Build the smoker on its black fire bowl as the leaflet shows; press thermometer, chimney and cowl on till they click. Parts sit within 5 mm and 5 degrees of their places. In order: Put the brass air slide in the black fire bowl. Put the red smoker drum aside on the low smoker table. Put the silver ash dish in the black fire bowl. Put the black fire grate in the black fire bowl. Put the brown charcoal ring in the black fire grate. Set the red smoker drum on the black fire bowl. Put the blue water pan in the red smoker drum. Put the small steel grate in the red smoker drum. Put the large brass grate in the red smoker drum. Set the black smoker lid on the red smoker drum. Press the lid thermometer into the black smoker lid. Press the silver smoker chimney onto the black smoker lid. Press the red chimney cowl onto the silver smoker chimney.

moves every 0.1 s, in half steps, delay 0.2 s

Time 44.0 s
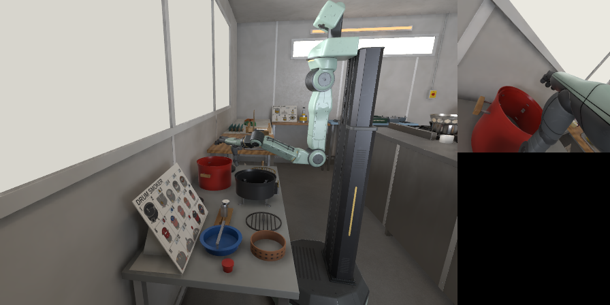C515 R494594591463586536438448559115t519456626i527655626m505656627r484656623e619588561

R484502482498498500500t500501501i500499501m500499501r500499501
R467504460494494501500t500505504i500496505m500496505r500495505
R449518442486486504500t500508508i500492508m500492508r500492508
R437538431480478504500t500510509i500494505m500495505r500495505
R433548425478474503500t500503504i500494505m500494505r500495505
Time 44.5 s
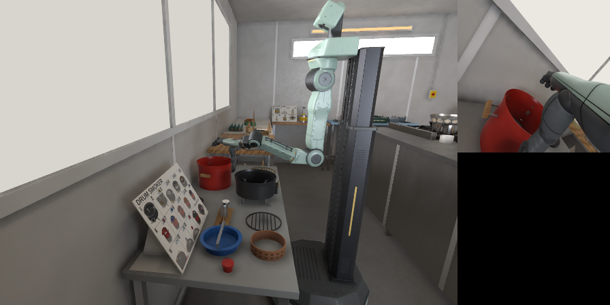C515 R489595585461587532436450559115t519459628i527653629m505653630r484653626e616588561

R432554422478474501500t500503503i500496503m500496503r500496503
R432556420481476494500t500503501i500497502m500498501
R432556420486478488500t500499499i500499501m500499501
R430556420490482481500t500501501
R430556422493486475500t500504502i500496502m500497501
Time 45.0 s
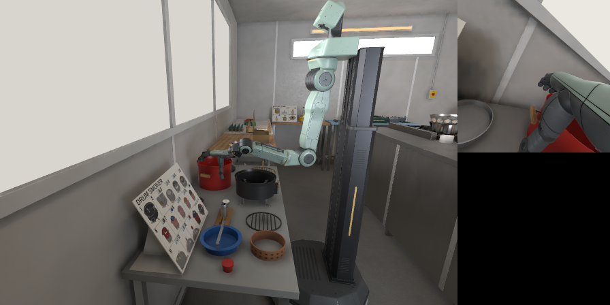C515 R470610563460591507423462551115t519467635i527645636m505646636r484646632e605587559

R435550427496488468500t500499499i500499500m500499500
R440542435498488464500t500499499i500499500m500499500
R445540442498490466500t500504503i500497502m500498501
R454542451501492472500t500511506i500493503m500496501
R463542458502494480500t500511506i500494503m500496501
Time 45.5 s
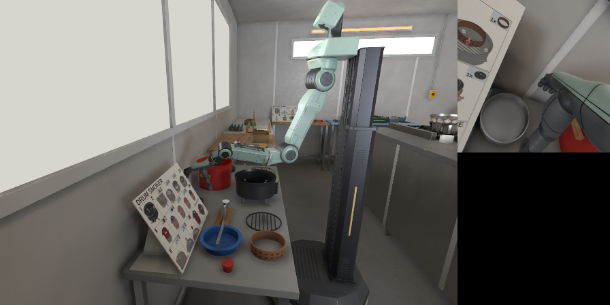C515 R455623544483599500411485543115t519467635i527643636m505644637r484645632e578580553

R475534473501498488500t500494497i500505498m500503500
R488522485t500491495m500504499
R497510494
hold
R500500500
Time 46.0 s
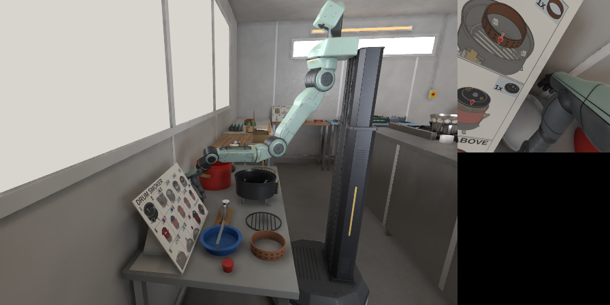C515 R447633535500600500408500539115t519470638i527643637m505644638r484646632e560570547

hold
hold
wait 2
R498520500500498500500
R498540500
R500548500
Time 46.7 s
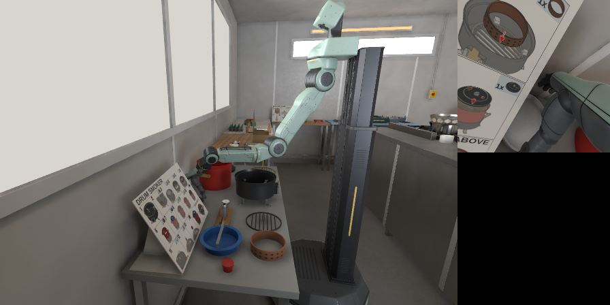C515 R447633535500600500408500539115t519469637i527644636m505645637r484646632e560570547

R500544500t500501501i500498502m500499502r500499501
R500534500500500500500t500502501i500499501m501500500r500497502
R500520500t500506503i500496501m500499500
R500510500t500499500i500498501m500499501
Rt500502501i500497502m500498501
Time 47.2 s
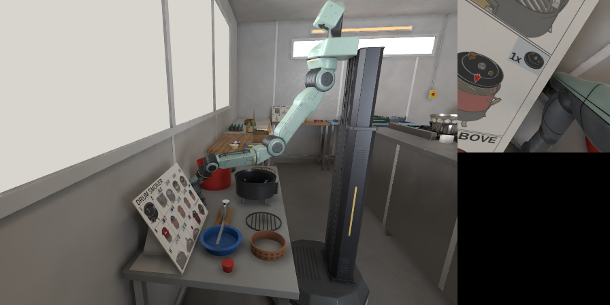C515 R447645535500600500408500539115t519469637i527643638m505644638r484644633e558568547

Rt500505502i500496502m500497501r500495504
Rt500512505i500493503m500496501r500495505
Rt501520507i500489504m500494502r500495504
Rt501525508i500487505m500492503
Rt501523507i500486505m500494502
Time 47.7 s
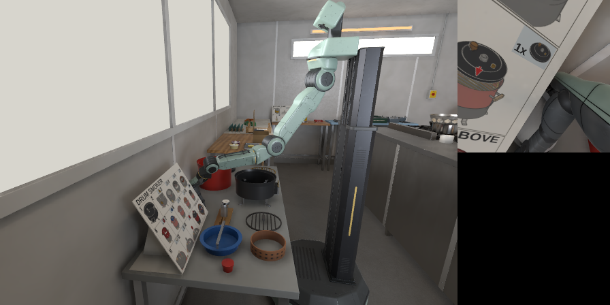C515 R447646535500600500408500539115t519476640i527637640m505641639r484639638e558568547

Rt501523506i499483506m500493502r500498501
Rt501523505i499482507m500492503r500498502
Ri499481507r500498502
Rt500523505m500492503r500498501
Ri499480506
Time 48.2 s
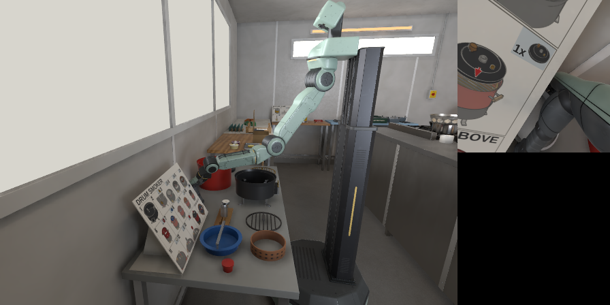C515 R447646535500600500408500539115t520482643i528637641m505637641r484636640e558568547

R502498502
R507482509
R510458517
R515436522
R523426527
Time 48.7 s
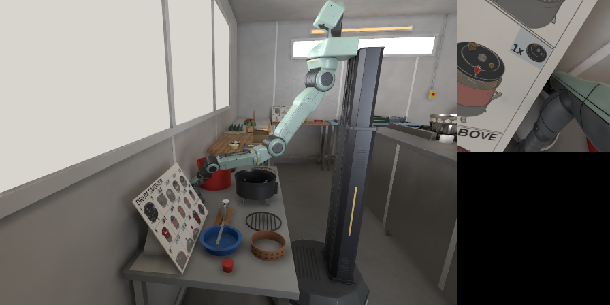C515 R448644535500600500408500539115t520482643i528636642m505636642r484634641e559569547

R536424530500498498500
R544426531500496498500
R552426534500496498500
R557422538500496498500
R561424541500494498500
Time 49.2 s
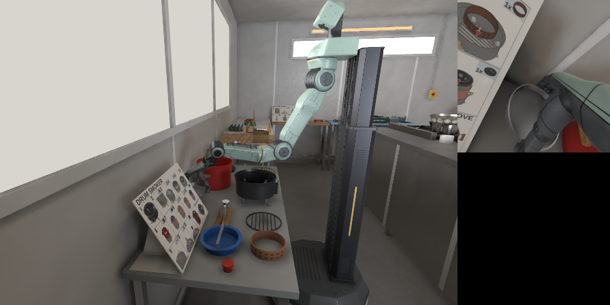C515 R456626543500600500407500537115t520482643i528636642m505636642r484634641e570576552

R566428543502494498500
R568432546502496498500
R566436548500496498500
R562454549500496498500
R556474546
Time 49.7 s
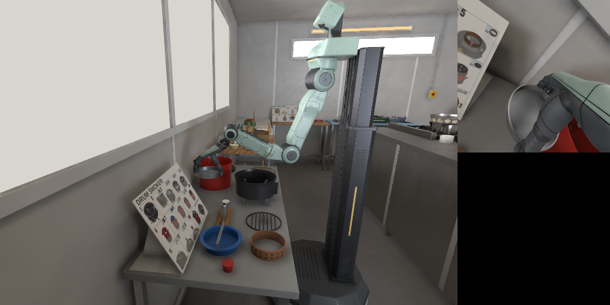C515 R471607553499600500406499533115t520482643i528636642m505636642r484634641e582582557

R542492533502498496500
R527502521
R513502510500500498500
R504500503
Rt499523505i498480506m501494502
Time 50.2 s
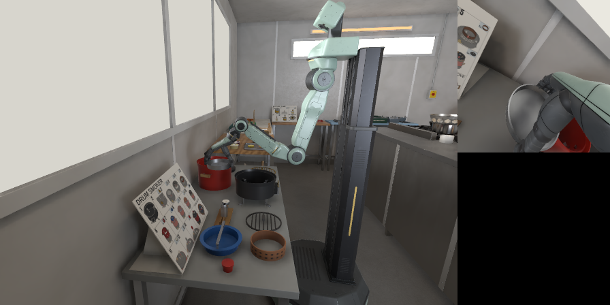C515 R486599564500600500405500531115t520482643i528636642m505636642r484634641e591584560

hold
hold
B496500500
B486500500
B474500500
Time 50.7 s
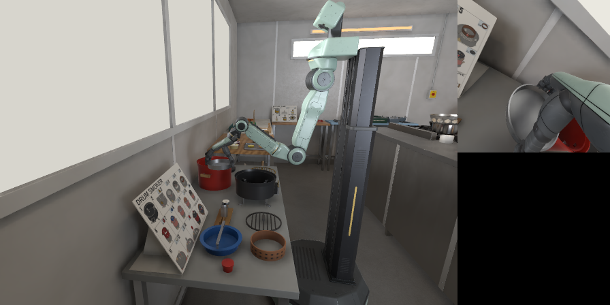C515 R487600564501600500405501531115t520482643i527635642m505636642r484634641e591584560

B463500500
B454500500
B448500500
B445500500
B446500500
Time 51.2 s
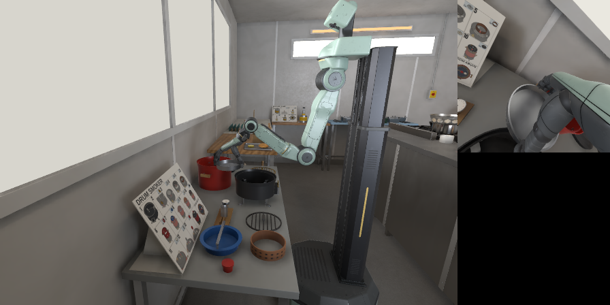C515 R502600561501600500405501531115t519481643i527635642m505636642r484634641e607584557

B449500500
B456500500
B465500500
B476500500
B488500500
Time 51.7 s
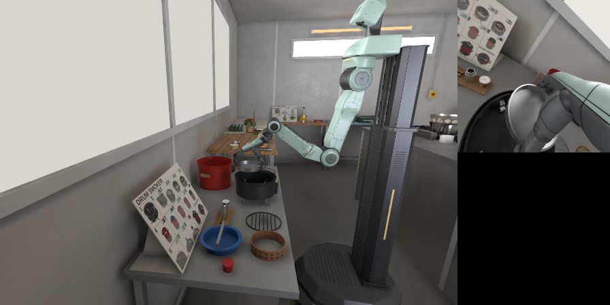C515 R530599556500600500405501531115t519481643i527635642m505636642r484634641e634585552

hold
hold
hold
hold
hold
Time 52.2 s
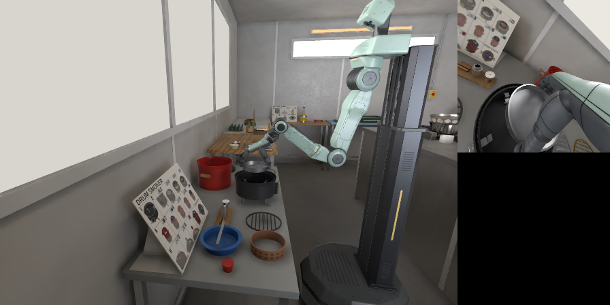C515 R536600555501600500405501531115t519481643i527635642m505636642r484634641e641585551

hold
hold
hold
hold
Rt501523505i498480506m501494501
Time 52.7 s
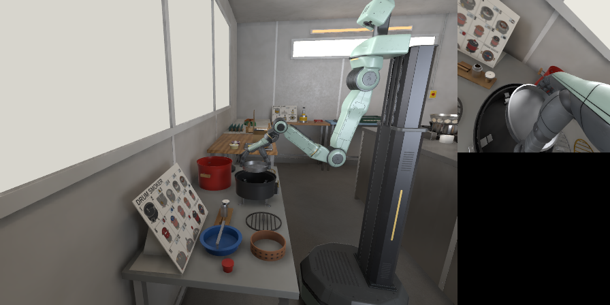C515 R536600555501600500405501531115t519481643i527635642m505636642r484634641e641584551

hold
hold
R500514500
R502530500500500502500
R502538500500500504500
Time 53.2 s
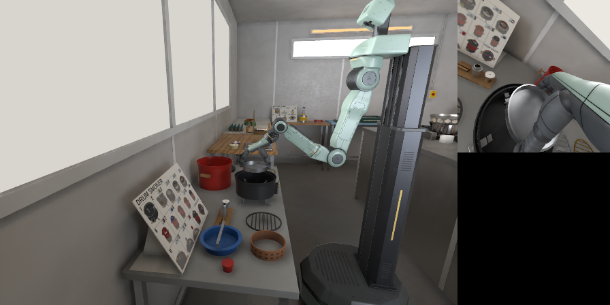C515 R536600555501600500405501531115t520481643i527635642m505635642r484634641e641584551

R500538500
R500544500500500502500
R500552500
R502564500
R502574500
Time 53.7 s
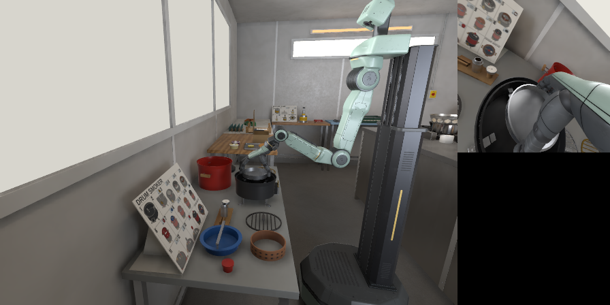C515 R536611555499600500405499531115t520481643i527635642m505635642r484634641e646586551

R500570500
R500560500
R500542500
R502528500
R502518500t499523505i498479506
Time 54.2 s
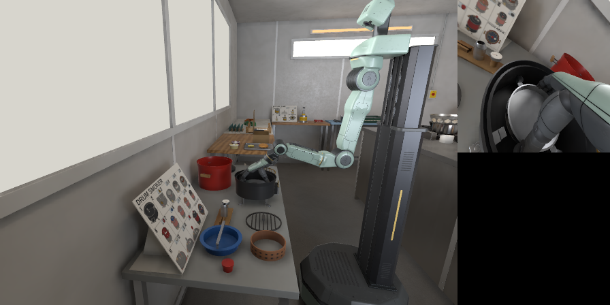C515 R536630554499600500405499531115t520481643i527635642m505635642r484634641e651587551

R500512500
R500506500
hold
hold
hold
